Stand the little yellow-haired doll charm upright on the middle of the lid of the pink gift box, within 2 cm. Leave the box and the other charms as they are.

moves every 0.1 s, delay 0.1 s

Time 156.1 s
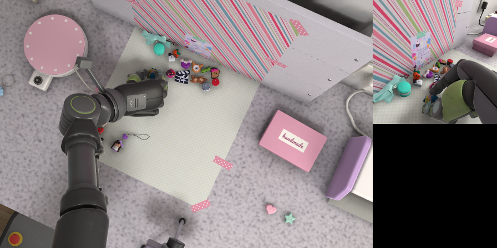C585 R483722296505582557600500492008t516532613i520562612m506550567r488546560l474544555e461646206

R503497491500481500500
R503497491500482500500
R503498491500482500500t499502500i499503500m500500504r500499504l500500503
R503499491500481500500
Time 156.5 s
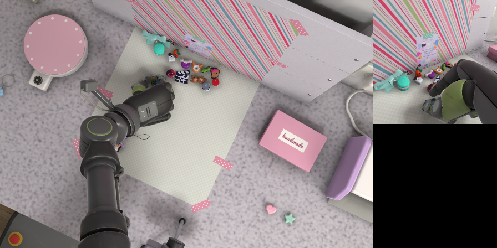C585 R484721292490582556598500518004t518535613i520561612m506550567r488547560l474544555e469640199

R502499492500483500500
R501499495500490500500
hold
hold
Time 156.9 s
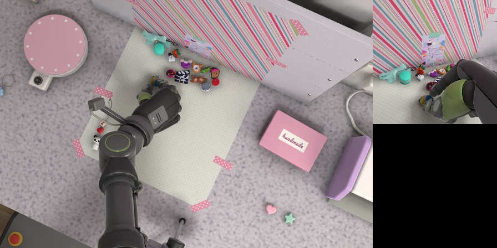C585 R485721290480582553593500536004t517536613i519561612m506550571r488546564l474544558e474638193

Rt499499501i499504501
Rt500494500i499510501
Rt500494500i499509501
hold
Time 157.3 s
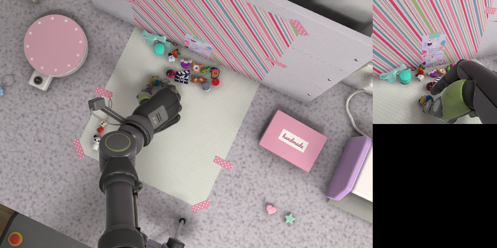C585 R485721290480582553593500536009t516533613i519567613m506550571r488546564l474544558e474638193

R499500500500500501500
R501503502497501506500
R503506505495501511500
R501506507497501510500
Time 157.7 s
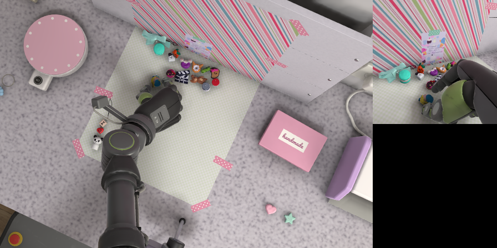C585 R485722291476582552593505535014t516530613i518571613m506550571r488546564l474544558e474638194

R498506505
R497506503
R498503502
hold
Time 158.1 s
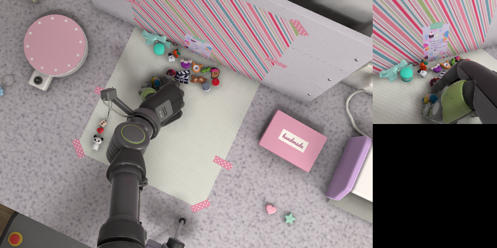C585 R485724293471581551593512534014t516530613i518570613m506550571r488546564l474544558e472639197

hold
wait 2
Rt500505500i500499500
hold
Ri500498500
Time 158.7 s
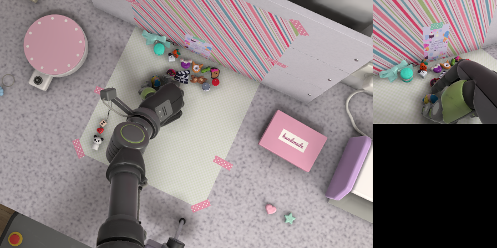C585 R485724293471581551593512534013t516531613i518570613m506550571r488546564l474544558e471640197

Rt500503500i500496500
hold
Ri500498500
Rt500503499i500498500m500500498r500500498l500500499
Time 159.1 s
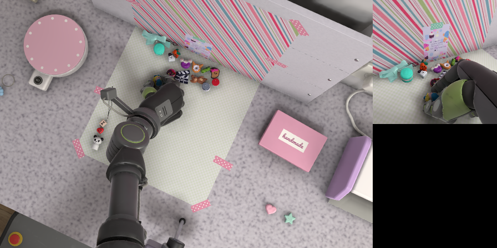C585 R485724293471581551593512534008t516535613i518568613m506550571r488546564l474544558e471640197

Rt500504499i500497500l500500498
Ri500496500m500500497r500500498
R498499499r500500498l500500498
R498498499m500500498
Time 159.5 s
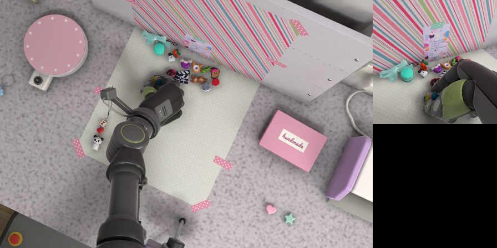C585 R485724293471581551593512534007t516536613i518568613m506550569r488546562l474544557e471640197

Rr500501499
Rt501504499i500499500
hold
R499499500
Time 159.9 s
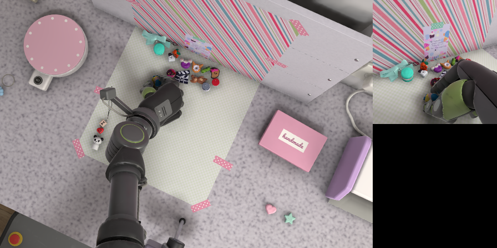C585 R485724293471581550593512534007t516535613i519566613m506550567r488547560l474544555e471639197

R499499500500499500500
R500499496500494500500t501505499i500496500
R501498493500488499500
R502498490500484499500
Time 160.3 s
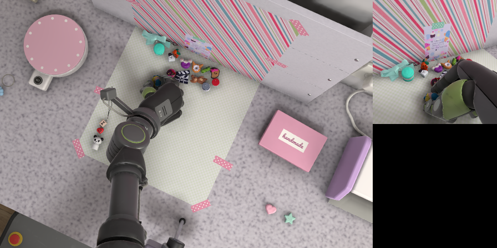C585 R485724292469581550592513537007t516536613i518567613m506550567r488547560l474544555e472639197

R501498490500482500500
R502500490500482500500
R502499491500482500500
R502499490500482500500
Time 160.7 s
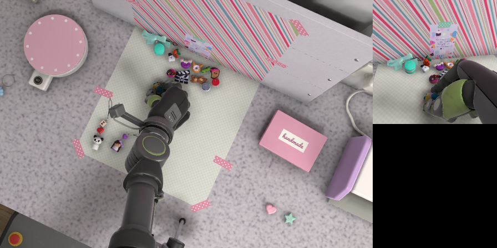C585 R486724289459581541581512557007t516536613i519567613m506550567r488547560l474544555e473636195

R502499490500483500500e488494510
R502500491500483500500e493501506
R501500492500485500500e496505506
R500500494499490500500e499504502
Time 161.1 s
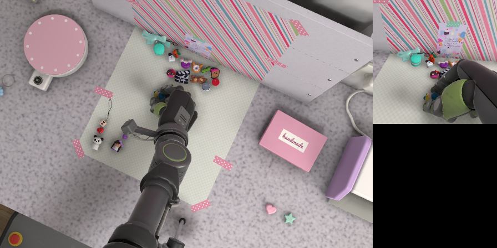C585 R487724285450581531565512575007t516536613i518567613m506550567r488547560l474544555e469634199

Re500502501
hold
hold
hold
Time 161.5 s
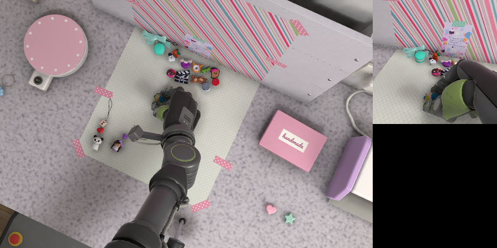C585 R487724283448581525559513580007t516536613i518567613m506550567r488547560l474544555e468635199

hold
Rt500502499i500498500
Rt500501500i500499500
Rt500499500i500501500
Rt500498500i500502500
Rt500497500i500503500
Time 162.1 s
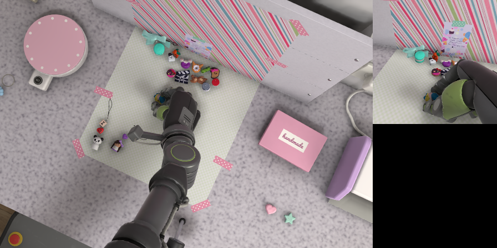C585 R487724283448581526559513580008t516535614i518568613m506550567r488547560l474544555e468635199

Rt500497500i499504500
Rt500496500i499507500
Ri499508500
Ri499508500
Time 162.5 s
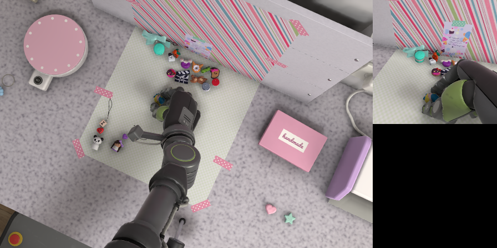C585 R487724283448581525559513580011t516532614i519568613m506550567r488547560l474544555e468635199

Ri499508500
R499500500
Ri499507500
Ri499507499
Ri499507499
Ri499506499
Ri499506499
Ri499506499
Ri498507499
Ri498508498
Ri498508498
Ri498509498
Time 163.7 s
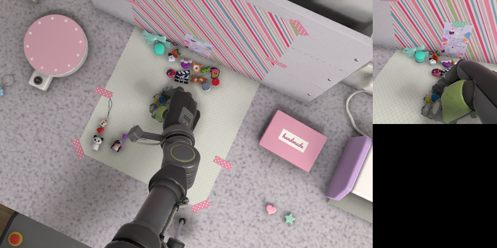C585 R487724283448581526559512580016t516529614i518574613m506550567r488547560l474544555e468635199

Ri498508498
Ri498508498
Ri498508498e509504492
Ri498508498e514506486
Ri499507498e514508487
Ri499507498e511508489
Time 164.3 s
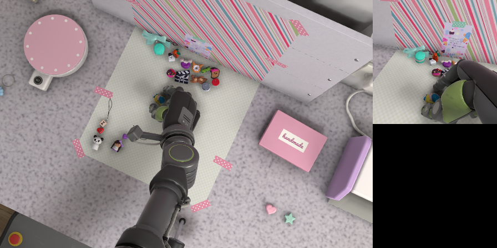C585 R487724283448581526559512580018t516529614i517577613m506550567r488547560l474544555e471636197

Ri499506498e510508489
Ri499503499e509509491
Ri499501501e508508489
Ri499499501
